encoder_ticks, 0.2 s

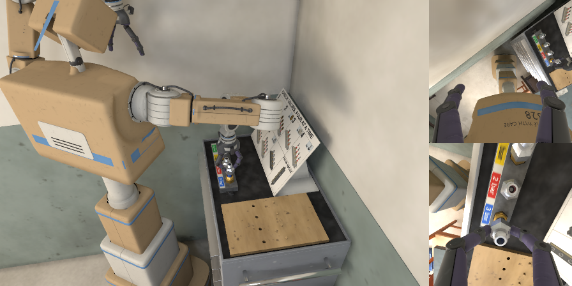R joints 72 67 -97 125 -74 -19 -170, 253 -374 100, 0 0 -100, 71 -70 0, 29, tips 0 -23 145, 0 23 146. L joints 166 -5 -126 86 -46 78 -82, 296 60 535, 0 0 -100, 0 -100 0, 126, tips 0 75 146, 0 -74 147. Torso joints 755. Base. Camera -552 -729 941, 69 36 -63, 42 -91 -6
2870,2811,946,3465,1205,1835,112,29,0,-23,145,0,23,146,3941,1995,614,3031,1527,2939,1120,126,0,75,146,0,-74,147,755,0,0,2048

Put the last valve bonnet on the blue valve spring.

2867,2810,946,3464,1206,1833,117,14,0,4,133,0,-16,126,3940,1996,613,3031,1527,2939,1119,126,0,75,146,0,-74,147,755,0,0,2048
